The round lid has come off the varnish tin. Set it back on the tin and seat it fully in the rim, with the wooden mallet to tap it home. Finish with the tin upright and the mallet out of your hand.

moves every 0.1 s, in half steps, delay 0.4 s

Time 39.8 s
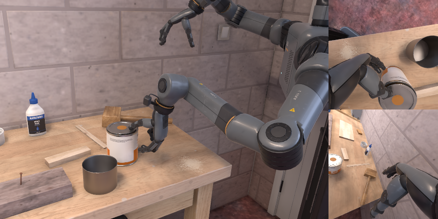C522 R513543542500600500403500524096t517487622i529606623m506607625r482607621e584520609 L484610470426555539452416526060t517492624i527416625m506416625r487460567e569574399

hold
Lt500495500
L503500499
L503498499
L503492497t500494500
L506484496e505500498
L511478493t500497501
L510484495t500502501
Lt500504500
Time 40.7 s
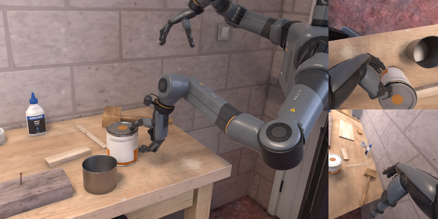C522 R513543542500600500403500524096t517487622i529606623m506607625r482607621e584520609 L484610470426555539451416526058t517491623i527416625m506416625r487460567e569574398

hold
hold
L512502496
L525506490
L524512487
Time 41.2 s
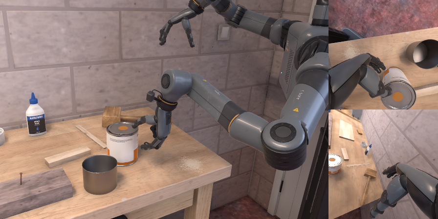C522 R513543542500600500403500524096t517487622i529606623m506607625r482607621e584520609 L486607469426555539451416526056t517488624i527416625m506416625r487460567e570573397

L516518491
L506518496
L500514500
L495508502
L494502504
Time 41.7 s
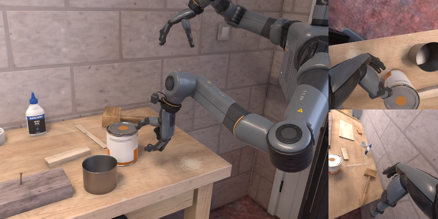C522 R513543542500600500403500524096t517487622i529606623m506607625r482607621e584520609 L490608467426555539451416526057t517490624i527416625m506416625r487460567e573573395

L494500504
L495500502
L495500502
hold
L497498501
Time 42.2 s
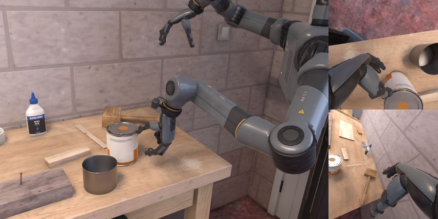C522 R513543542500600500403500524096t517487622i529606623m506607625r482607621e584519609 L489611467426555539451416526057t517490624i527416625m506416625r487460567e574574395

hold
hold
hold
R492504497490512499500t500505501i499495501m500494500r500495500 L512500496
R484506492478524496500t500511502i499489501m500489500r501489500 L523496489500502500500
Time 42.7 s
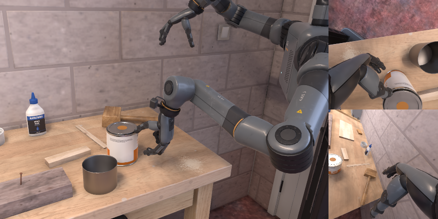C522 R513543542500600500403500524096t517487622i529606623m506607625r482607621e584519609 L488611468426555539451416526058t517490623i527416625m506416625r487460567e573574396

R480508491474530495500t500511501i499489501m500488500r501488500 L535484480
R478508490472532494500t500512500i499488500m500488500r501489500 L540470476501504503500e537484468
R476510489470538494500t500511500i499488500m500488500r501488500 L537448473502508505500e540478465
R474510491468542493500t500512500i499489500m500488500r501488500 L528430474506512506500
R469512491467546492500t500507500i499490500m500489500r501489500 L523418476506516508500
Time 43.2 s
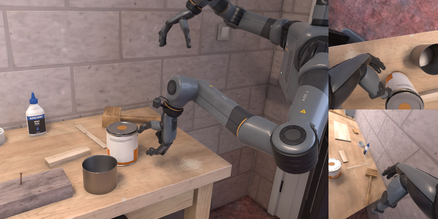C522 R511544541501599490406505535086t517495624i528597625m506599625r483599621e583521608 L491610466427555540452416526058t517490623i527416625m506416625r487460567e575573394

R465516492463552491500t500505500i500495500m500495500r500495500 L521416478506518508500
R460518494460560488500t500504500i500497500m500496500r500497500 L519414477507518509500e535480479
R456520497459568485500t500504500 L519414475507518509500e534494487
R455524501459574485500t500501500i500498500m500499500 L519420477506516508500
R452528504459582483500t500508499i500494499m500497499r500499500 L516426480506514508500
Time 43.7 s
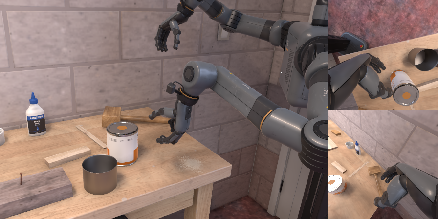C522 R503547537498592461427525563053t517510624i527580625m506581625r484581621e579525604 L500593459428549549459413527058t517490623i527416625m506416625r487460567e585566385

R451532508458588481500t500501500i500500499m500500499 L512444485504512506500
R451536512459592477500i500502500m500501500 L508466490503508503500
R454542517462598476500m500501501 L503484497
R457544521463602474500e479530465
R464546523465604473500
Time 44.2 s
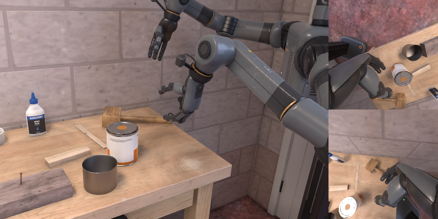C522 R490553537473573437485561578043t517517623i526575624m506577624r485579621e574531599 L505572454432540562470408527058t517490623i527416625m506416625r487460567e593563381

R470550525470604470500
R476546525474602472500
R483546524477600470500
R488544521478596471500
R491542518480592472500
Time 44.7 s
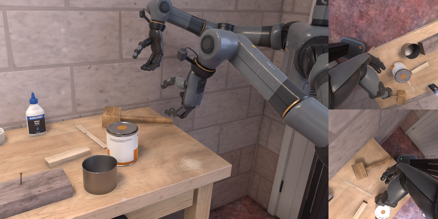C522 R478564543437565457558576530047t517515624i526579625m506578625r485579621e568538590 L506569453433539564472408527058t517490623i527416625m506416625r487460567e594564381

R497538516484586473500
R499534515486580474500
R500526511487572476500
R501524509488566479500
R502522505490560480500
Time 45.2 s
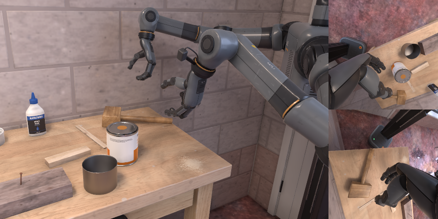C522 R474577550439579503569555453047t517515624i526579625m506578625r485579621e565541582 L506569453433539564472408527058t517490623i527416625m506416625r487460567e594564381

R502518505491554482500
R501514503493548485500
R501512503495542485500
R502512501494538487500
R500510500495534490500
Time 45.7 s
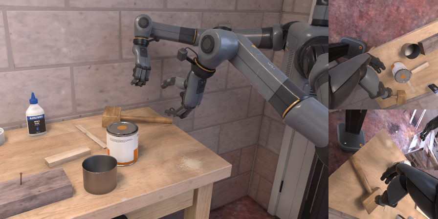C522 R475585553466591525535536414047t517515624i526579625m506578625r485579621e563541577 L506569453433539564472408527058t517490623i527416625m506416625r487460567e594564381

R500506500498520493500
hold
R502498501500500500500
hold
hold
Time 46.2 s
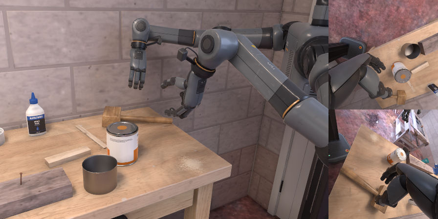C522 R476588554487595529505529405047t517515624i526579625m506578625r485579621e562541574 L506569453433539564472408527058t517490623i527416625m506416625r487460567e594564381

R500502500 L500500500
R500510500e499512497 L500508500e500510500
R500522500e499526497 L500522500e500526500
R500538500e500540500 L500538500e502540501
R498550499e500546500 L500550500e504544499
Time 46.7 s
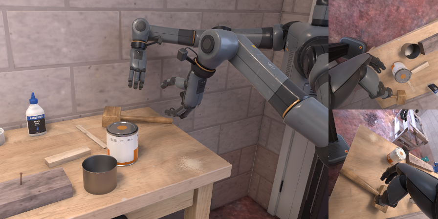C522 R477588554488595529505529405047t517515624i526579625m506578625r485579621e562541574 L506569453433539564472408527058t517490623i527416625m506416625r487460567e594564381

R500556500e500548500 L500556500e506546500
R500548500e500544500 L500548500e504544501
R500536500e500540500 L500538500e500538500
R500538500e500540500 L502538501e500540500
R502538501e500540500 L500538500e500540500
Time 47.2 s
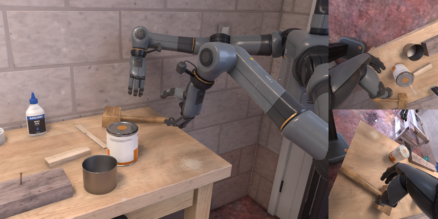C522 R476598554488595529505530405047t517515624i526579625m506578625r485579621e562548574 L506578453433539564472408527058t517490623i527416625m506416625r487460567e594571381

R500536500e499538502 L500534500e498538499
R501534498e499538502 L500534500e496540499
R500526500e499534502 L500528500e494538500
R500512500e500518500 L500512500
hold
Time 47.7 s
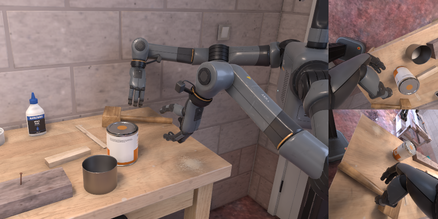C522 R477609554488595529505529405047t517515624i526579625m506578625r485579621e562560573 L506589453433539564472408527058t517490623i527416625m506416625r487460567e595582381

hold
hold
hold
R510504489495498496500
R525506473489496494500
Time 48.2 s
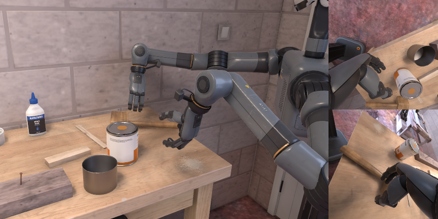C522 R476613554488595529505529405047t517515624i526579625m506578625r485579621e562566574 L506594453433539564472408527058t517490623i527416625m506416625r487460567e594589381

R540512453484494490500
R550522441479494488500
R539542456484496490500
R517556483493498495500
R504556495
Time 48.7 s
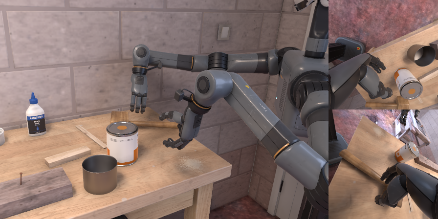C522 R480614549490597524507524403047t517515624i526579625m506578625r485579621e563569575 L506594453433539564472408527058t517490623i527416625m506416625r487460567e594589381

R501546498
R500532500
R500518500
R500508500
hold
